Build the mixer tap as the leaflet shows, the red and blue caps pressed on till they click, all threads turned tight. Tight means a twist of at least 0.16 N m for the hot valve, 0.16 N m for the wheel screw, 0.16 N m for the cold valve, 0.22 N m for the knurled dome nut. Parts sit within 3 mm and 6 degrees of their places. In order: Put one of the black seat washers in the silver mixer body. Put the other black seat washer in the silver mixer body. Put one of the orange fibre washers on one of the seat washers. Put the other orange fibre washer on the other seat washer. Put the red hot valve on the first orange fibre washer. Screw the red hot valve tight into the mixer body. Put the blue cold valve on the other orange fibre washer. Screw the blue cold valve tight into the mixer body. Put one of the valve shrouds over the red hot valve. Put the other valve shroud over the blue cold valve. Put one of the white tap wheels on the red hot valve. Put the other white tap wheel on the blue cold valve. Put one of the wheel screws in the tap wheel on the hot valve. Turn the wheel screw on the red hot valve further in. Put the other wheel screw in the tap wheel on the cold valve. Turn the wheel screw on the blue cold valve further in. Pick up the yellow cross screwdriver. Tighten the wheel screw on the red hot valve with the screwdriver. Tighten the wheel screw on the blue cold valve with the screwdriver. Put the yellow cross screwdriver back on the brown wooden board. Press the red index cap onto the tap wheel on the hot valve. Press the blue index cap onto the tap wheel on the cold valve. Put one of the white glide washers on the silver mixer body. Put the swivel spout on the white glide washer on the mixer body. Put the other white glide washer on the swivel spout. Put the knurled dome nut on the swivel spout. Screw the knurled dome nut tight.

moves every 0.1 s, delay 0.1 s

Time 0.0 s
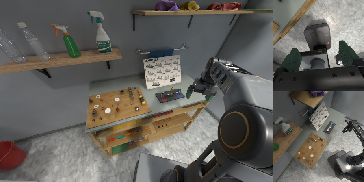C542 R590597338501600501598500478094e555540261

hold
R500498500
R500494500e500494500
R500488500e500487500
R500482500e500481500
R500478500e500479500
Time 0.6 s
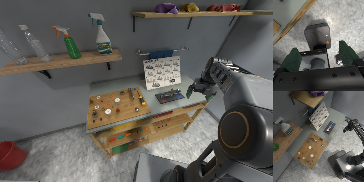C542 R590596338500600501598500478094e555540261

R500473500e500479500
R500475500e500480500
R500479500e500480500
R500481500e500480500
R500481500e500480500
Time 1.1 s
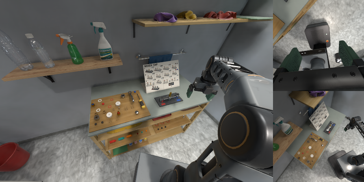C542 R590595338500600501598500478094e555541261

R500480500e500480500
R500480500e500480500
R500481500e500480500
R500481500e500480500
R500481500e500480500
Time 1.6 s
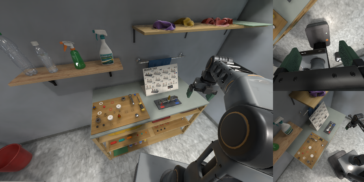C542 R590595338500600501598500478094e555541261

R500480500e500480500
R500480500e500480500
R501480500e500480500
R501480500e500480500
R500483500e500480500
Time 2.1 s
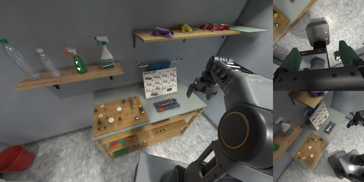C542 R591595338500600501598500478094e555541261

R500488500e500481500
R500494500
hold
hold
hold
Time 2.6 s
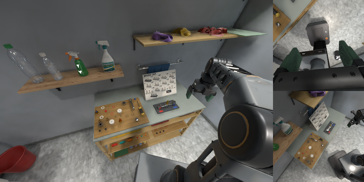C542 R590597338500600501598500478094e555540261

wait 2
B500500503
B499500512
B498500523
R499500500 B498500534
B498500544
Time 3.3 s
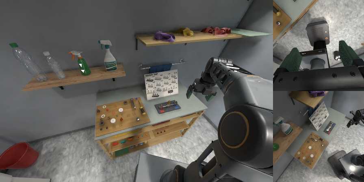C542 R590597338500600501598500478094e555540261

R499500501 B497500553
B496500560
B496500566
B495500572
B495500576
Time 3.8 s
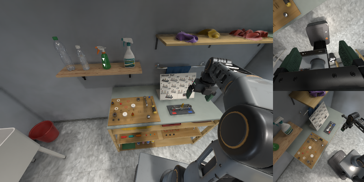C542 R590597338500600501598500478094e555540261

B495500578
B495500580
R500500500 B495500580
B495500578
B495500574
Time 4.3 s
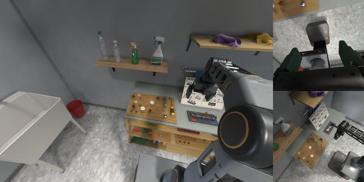C542 R590597338500600501598500478094e555540261

B496500569
B496500563
B496500556
B497500548
B498500538
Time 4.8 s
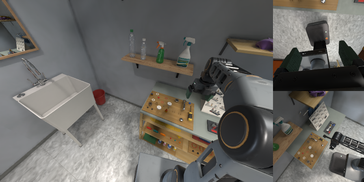C542 R590597338501600501598500478094e555540261

B498500527
R501500500 B498500517
R502500499 B500500506
B507500494
B520500479
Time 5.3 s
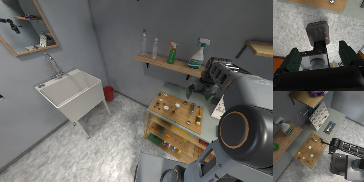C542 R590597338501600501598500478094e555540261

B533499465
B545498452
B553497445
R502500501 B559497442
R501500500 B560496441
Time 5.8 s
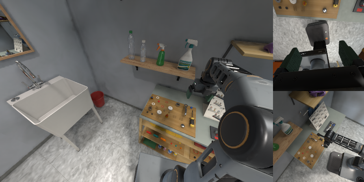C542 R591597338501600501598500478094e555540261

B558497443
B553497449
B545498458
B533498469
B519499483
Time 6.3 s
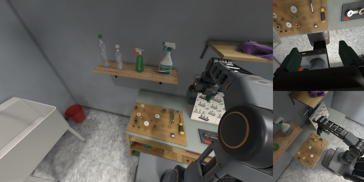C542 R591597338500600500598500478094e555540260

R498499498
R498499499
hold
hold
R491508500500500500460
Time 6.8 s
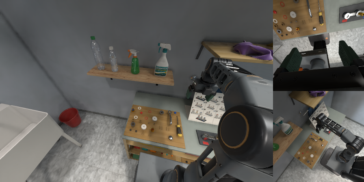C542 R590597338500600501598500478094e555540261

R481517499500500500460
R472526499500499500460
R467534499
R464537498500500500460
R463538498500500500460
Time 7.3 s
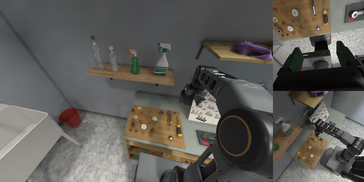C542 R579608338501600500598499479079e553540259

R463538498500499501460
R463538498500499501466
R463538498
R463538498
R463538498500499500500
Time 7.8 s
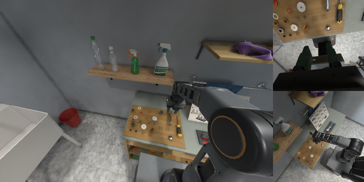C542 R559629337500600500598500480034e550540262

R464538499
R463538499
R463538499
R463538499500499501500
R464539498
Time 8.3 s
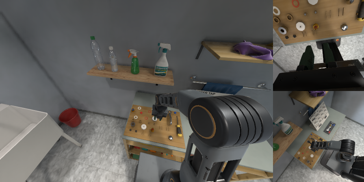C542 R538650336501600500598499480027e545543274

R463539498
R463538499
R463538500500499500500
R463538500
R464537499
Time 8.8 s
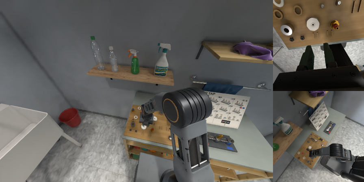C542 R518671336501600500598499482027e534553289

R467534499
R475528500
R483519501501499501500
R492509500
hold
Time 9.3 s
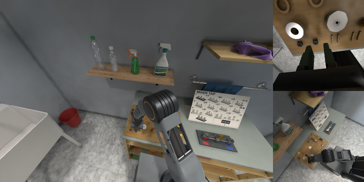C542 R503688335501600500598499483027e522564298

R500500500
hold
R500501500
R499507500
R497514500
R497516499
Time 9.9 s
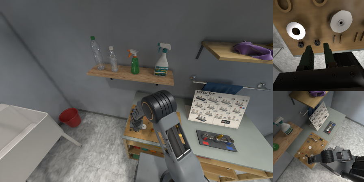C542 R502690335500600500599500483027e521565299

R498514500
R500512500
R500509500
R500505500
hold
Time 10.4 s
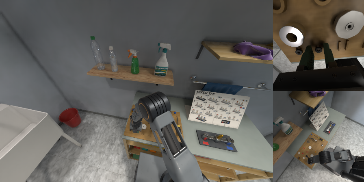C542 R501697335500600500599500483027e518571302

hold
R500499499500500500485
hold
R500500500
hold
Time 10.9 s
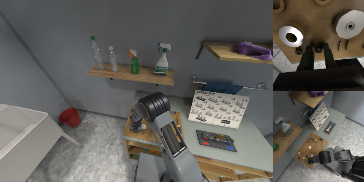C542 R501697335500600500599500483021e518571302

hold
hold
R500500500500500500495
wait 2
R504489500
R511479499
R525475497500501500500
